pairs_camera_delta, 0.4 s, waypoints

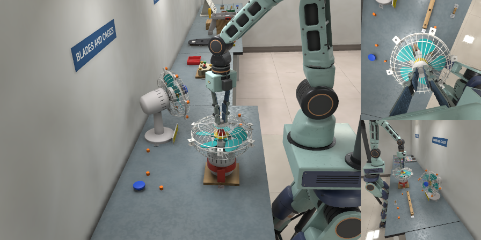R 152 -9 1303, 6 88 47, 91 -24 35, 18. Base. Camera 863, -6 -89 -46

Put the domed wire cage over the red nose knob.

position x=+2 y=+15 z=+8 rotation rx=+0.0 ry=+0.0 rz=+0.1 grip=-18 | base forward=+0 left=+0 turn_left=+0.0
